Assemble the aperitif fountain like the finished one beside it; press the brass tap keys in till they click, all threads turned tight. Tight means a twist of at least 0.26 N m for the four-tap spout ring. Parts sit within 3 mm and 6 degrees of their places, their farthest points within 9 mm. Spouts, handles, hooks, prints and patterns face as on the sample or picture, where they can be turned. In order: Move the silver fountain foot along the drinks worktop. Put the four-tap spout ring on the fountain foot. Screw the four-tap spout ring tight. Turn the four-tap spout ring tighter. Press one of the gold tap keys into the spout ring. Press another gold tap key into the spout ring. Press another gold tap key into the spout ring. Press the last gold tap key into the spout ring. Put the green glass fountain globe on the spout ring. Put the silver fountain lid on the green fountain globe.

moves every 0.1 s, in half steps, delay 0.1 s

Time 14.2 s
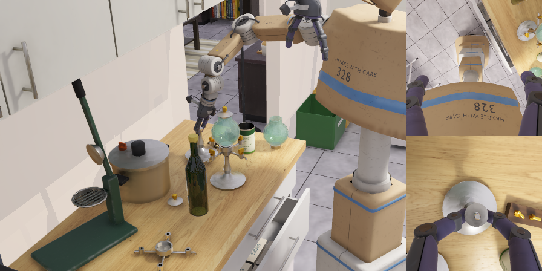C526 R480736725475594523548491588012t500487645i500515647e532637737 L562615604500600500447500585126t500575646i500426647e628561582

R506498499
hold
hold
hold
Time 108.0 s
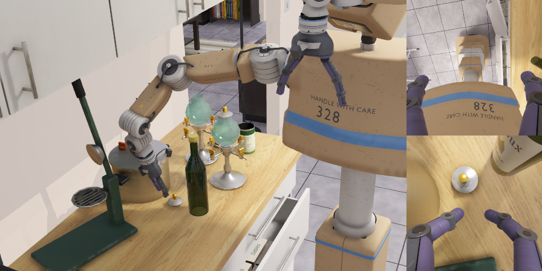C526 R450745636523594525563506423028t500477646i500522646e469639632 L551615525500600500417500556126t500575646i500426647e619562532

R544510560515440474500
R530518539510458478500
R515512517505480489500
R507502504502494497500
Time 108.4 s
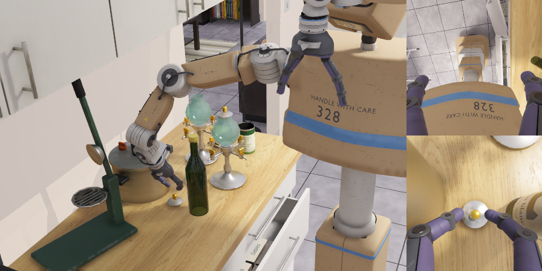C526 R456748645526588541585499447028t500477646i500522646e469643629 L551615525500600500417500556126t500575646i500426647e619562532

hold
R504496501
hold
hold
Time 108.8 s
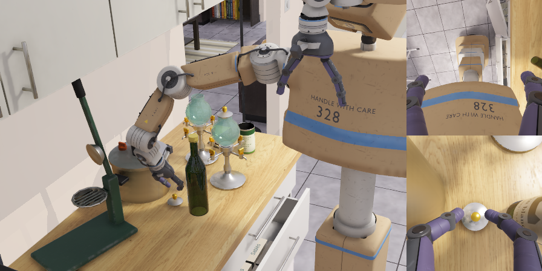C526 R456748645526587541585500447028t500477646i500522646e469643628 L551615525500600500417500556126t500575646i500426647e619562532

R503498499
hold
hold
hold
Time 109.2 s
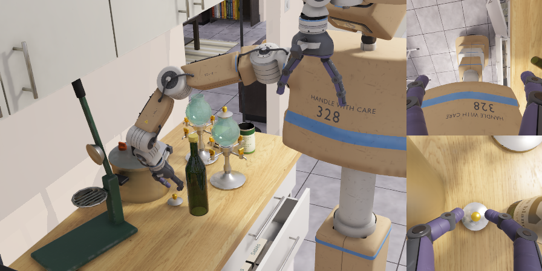C526 R456748645526587541585500447028t500477646i500522646e469643628 L551615525500600500417500556126t500575646i500426647e619562532

hold
R505520496
R506540492
R506540492
R505526496t500505500i500496500
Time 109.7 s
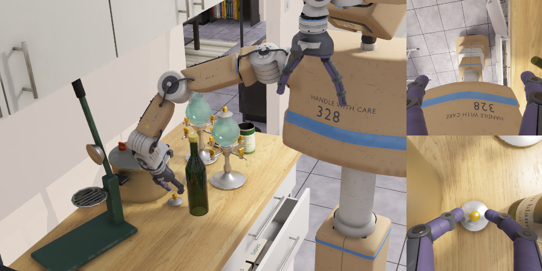C526 R456754644526587541585499447028t500477646i500522646e469649623 L551615525500600500417500556126t500575646i500426647e619562532

R504512501
R503502502t500505500i500495500 L506498502
Rt500505500i500495500
Rt500505500i500495500
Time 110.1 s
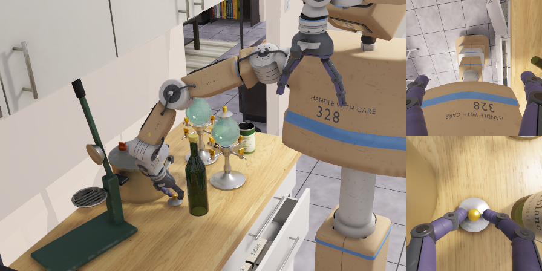C526 R456757644526587541585500447019t500483646i500518646e470651622 L551615525500600500417500556126t500575646i500426647e619562532

Rt500505500i500495500
Rt500501500i500499500
R503492499500498500500t500504498i500493497
R498464492496488502500t500508496i500487494
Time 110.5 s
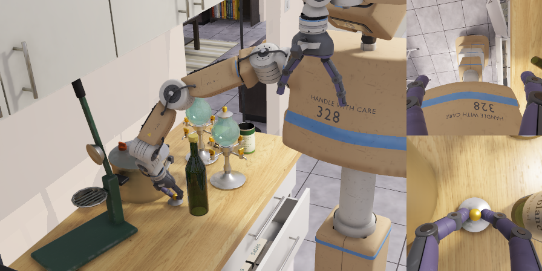C526 R456757644526587541585500447014t500485647i500516647e470650622 L551615525500600500417500556126t500575646i500426647e619562532

R489434481492476502500t500511495i500484493
R472422460487464501500
R456428440484454502500
R447432424483448503500
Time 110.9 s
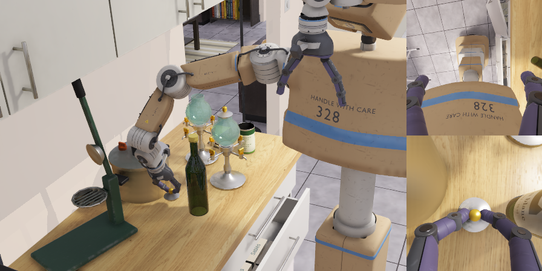C526 R451745638517591539594497465012t500487646i500515646e468638629 L551615526500600500417500556126t500575646i500426647e619562532

R448436420488446504500
R454440417489446505500e490472479
R459440413491446506500e490472475
R465438412496446507500e492472468
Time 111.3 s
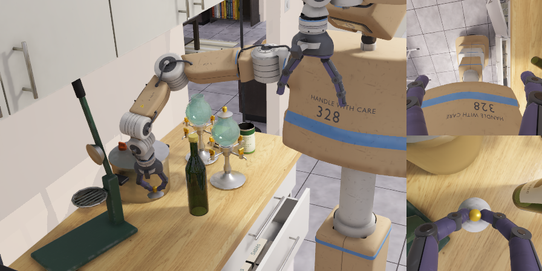C526 R440733620500594533600499503012t500487646i500515646e466632627 L551615525500600500417500556126t500575646i500426647e619562532

R470438411497446508500e491472463
R472438407499446509500e492476458
R475440407500446507500
R477440404503446509500
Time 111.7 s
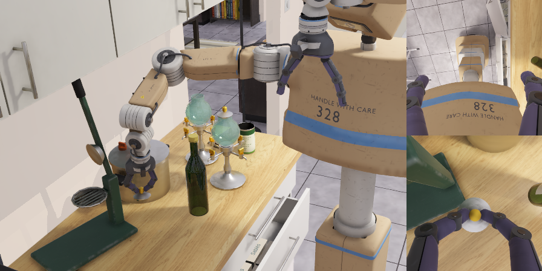C526 R432720601483594528591504541012t500487646i500515646e465626620 L551615525500600500417500556126t500575646i500426647e619562532

R480440407505448511500e498470446
R482440407507448512500e500464435
R484440405511448512500e505462431
R484440405513448513500
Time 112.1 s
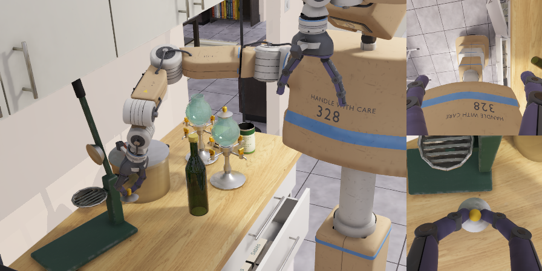C526 R427709581467592522568507573012t500487646i500515646e465619607 L551615525500600500417500556126t500575646i500426647e619562532

R483440402514448514500
R485442406516450515500
R485440406519450515500
R484440405521452516500
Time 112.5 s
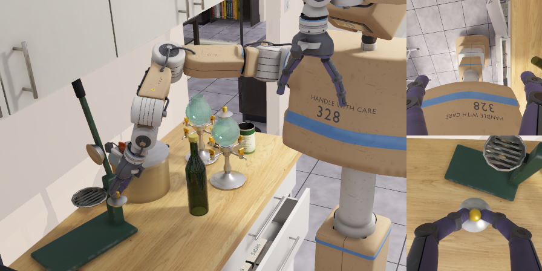C526 R423697560450585517536503593012t500487646i500515646e469614593 L551615525500600500417500556126t500575646i500426647e619562532

R486444412521456516500
R489452426517462514500
R492464447514472512500
R497478472507486507500
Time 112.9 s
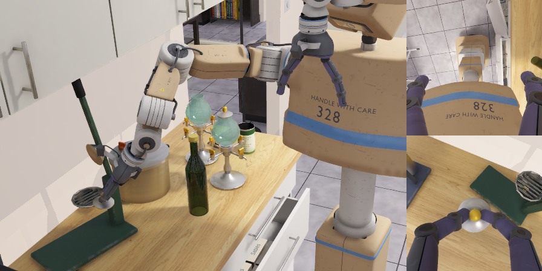C526 R419686543438578511508492599012t500487646i500515646e474610581 L551615525500600500417500556126t500575646i500426647e619562532

hold
hold
hold
hold
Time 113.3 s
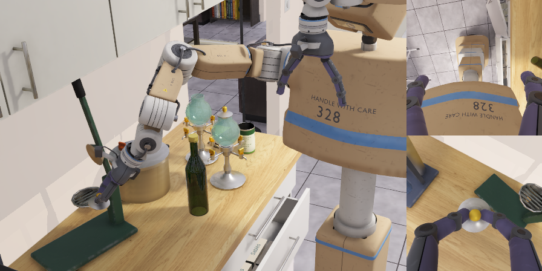C526 R418685540436576511504490599012t500487646i500515646e475610580 L551615526500600500417500556126t500575646i500426647e619562532

hold
B499500497
B494500489
B487501477
B481502465
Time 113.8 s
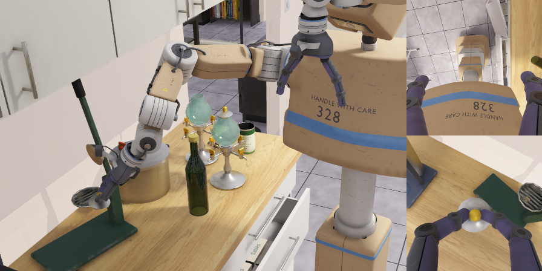C526 R418685544436576512506489599012t500487646i500515646e476610586 L550615527500600500418500557126t500575646i500426647e619562534

B475503453
B469504443
B464505434
B460505427
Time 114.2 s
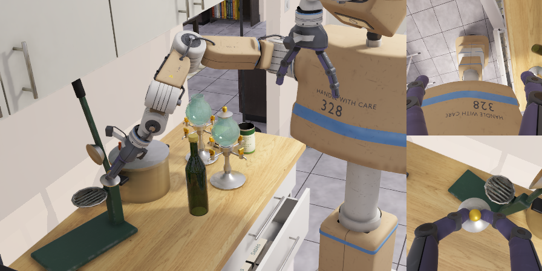C526 R423685580439576521520490597012t500487646i500515646e487610614 L552615544500600500427500569126t500575646i500426647e621561540

B458505422
B456506418
B457507419
B458506421
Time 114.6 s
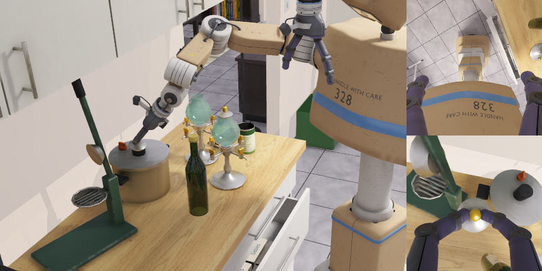C526 R441685632445576534542490590012t500487646i500515646e511610651 L557615568500600500445500583126t500575646i500426647e624562549

B459505424
B462505430
B466505438
B471504446
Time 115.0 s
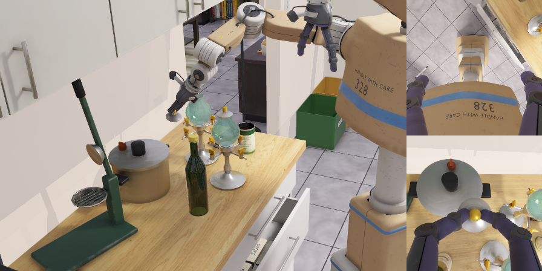C526 R468685676453576545560490579012t500487646i500515646e539610679 L568615589500600500464500593126t500575646i500426647e628562556

B477503457
B483502468
B490501481
hold
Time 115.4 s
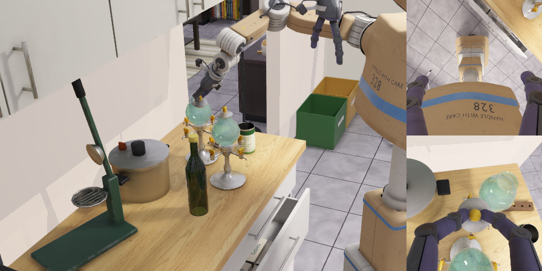C526 R486685697459576550569490572012t500487646i500515646e554610690 L575615599500600500475500597126t500575646i500426647e631562559

hold
hold
hold
hold
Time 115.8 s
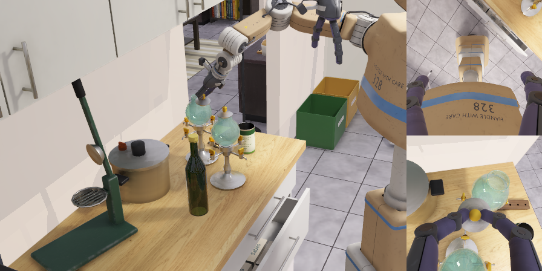C526 R486685698459576550569489572012t500487646i500515646e555610690 L575615599500600500475500597126t500575646i500426647e631562559

hold
hold
hold
R494462506495490497500 L502498497
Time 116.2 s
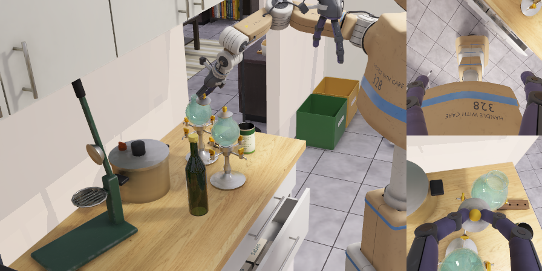C526 R487685699459576550569490572012t500487646i500515646e555610690 L576615599500600500475500597126t500575646i500426647e631562559

R488432518489478491500
R488448540485468490500
R489486560482464491500
R489518582484464492500
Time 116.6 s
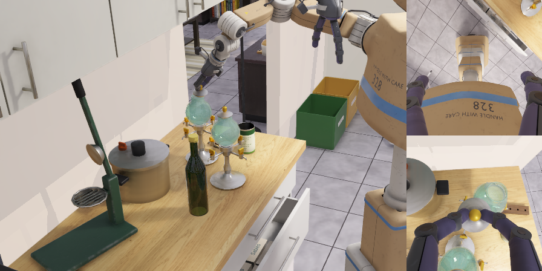C526 R484677704457582537556492583012t500487646i500515646e561605703 L576615599500600500475500597126t500575646i500426647e631562559

R489530596486464493500e532542574
R493530587488468497500e525546560
R497520563491476499500e516534534
R501506532494486501500
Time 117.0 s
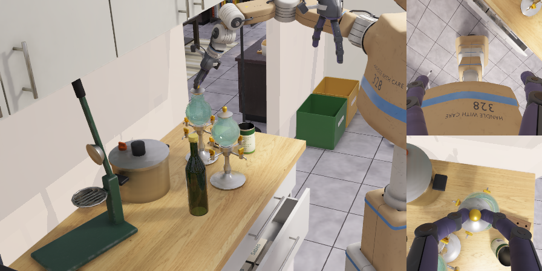C526 R480683721454587518535499594012t500487646i500515646e566612716 L575615600500600500475500597126t500575646i500426647e631562559

hold
hold
hold
hold
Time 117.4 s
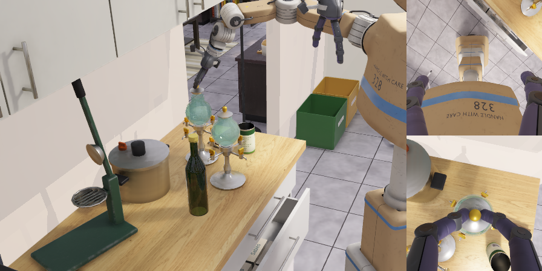C526 R480684724453587515531500595012t500487646i500515646e567613717 L576614599500600500475500597126t500575646i500426647e631562559

hold
R504498498
R506498499
hold
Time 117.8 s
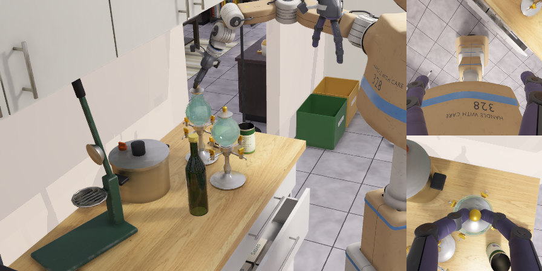C526 R480684724454587515531500595012t500487646i500515646e567613717 L575615599500600500475500597126t500575646i500426647e631562559

hold
hold
R505506496499500497500
R504516493501500496500
R504520493
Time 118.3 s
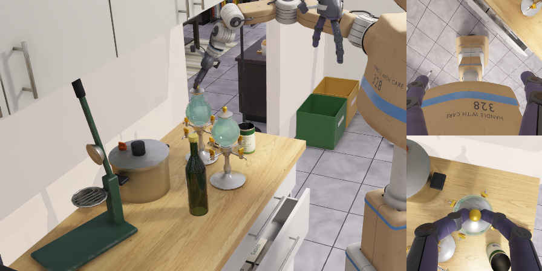C526 R480685724455588515531500595012t500487646i500515646e566614716 L576615599500600500475500597126t500575646i500426647e631562559

R505514496
R506506499
hold
hold
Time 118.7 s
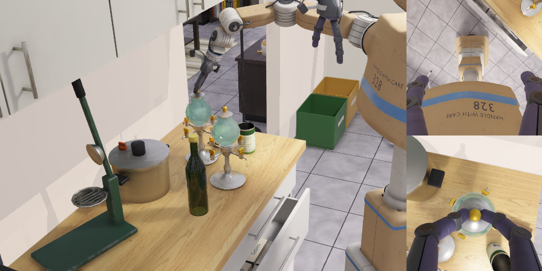C526 R480689724455588515531500595012t500487646i500515646e566615716 L575615599500600500475500597126t500575646i500426647e631562559

hold
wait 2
R505494496
hold
hold
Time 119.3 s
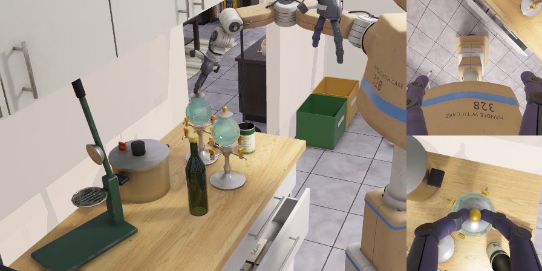C526 R480688723455588515531500595012t500487646i500515646e566615716 L575615599500600500475500597126t500575646i500426647e631562559

hold
R506498499
R506500499t500508497i500488496
Rt500503499i500496499
Rt500499500i500501500
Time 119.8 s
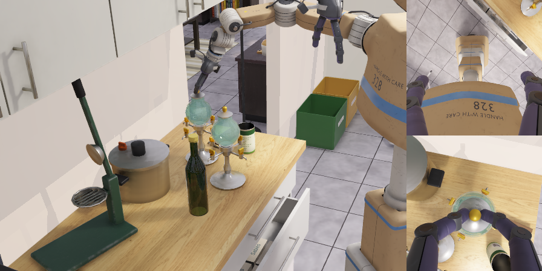C526 R480689724455588515531500595012t500486646i500515646e566615716 L575615599500600500475500597126t500575646i500426647e631562559

Rt500497500i500503500
Rt500495500i500505500
Rt500492500i500507500
Rt500494500i500504500
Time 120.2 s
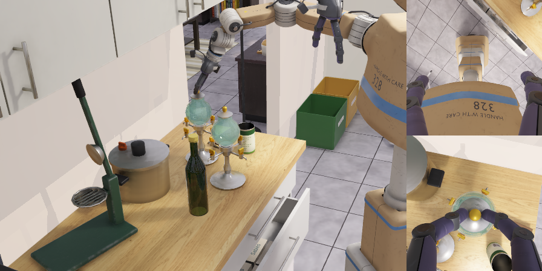C526 R480689724455588515531500595023t500481646i500520646e566615716 L576615599500600500475500597126t500575646i500426647e631562559

hold
R508492498t500494500i500505500
R523470494t500484500i500516500
R545448494
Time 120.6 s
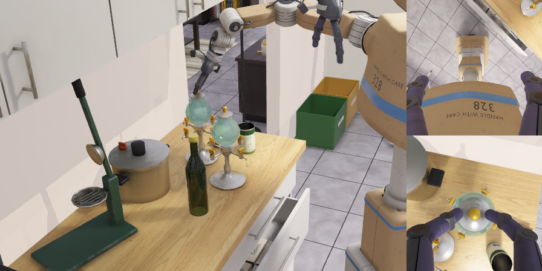C526 R482687724455588515531499595039t500472646i500527647e567614717 L575615599500600500475500597126t500575646i500426647e631562559

R571452509
R593474523 L507498497
R604488513
R607494494
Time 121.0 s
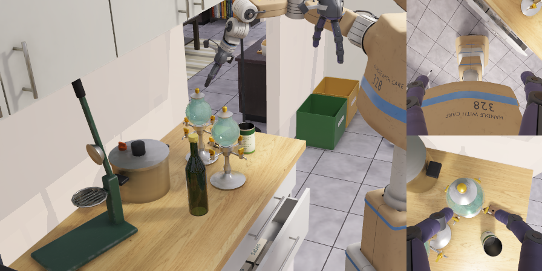C526 R499681726455588515531500595059t500462646i500537646e581614731 L576615599500600500475500597126t500575646i500426647e631562559

R591494481
R571494480
R539496485
hold
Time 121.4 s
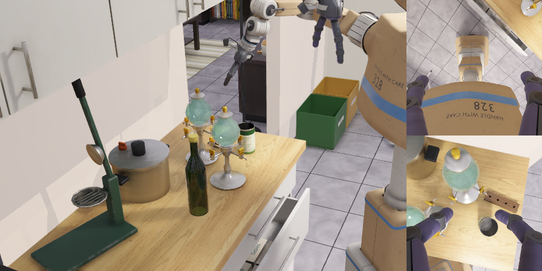C526 R513680724455588515531500595059t500462646i500538646e590618737 L576615599500600500475500597126t500575646i500426647e631562559

hold
hold
hold
hold
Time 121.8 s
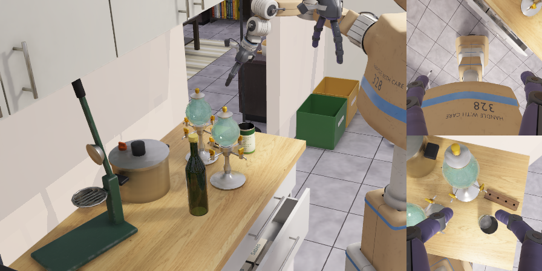C526 R513680724455588515531500595059t500462646i500538646e590618737 L575615599500600500475500597126t500575646i500426647e631562559

hold
hold
hold
hold
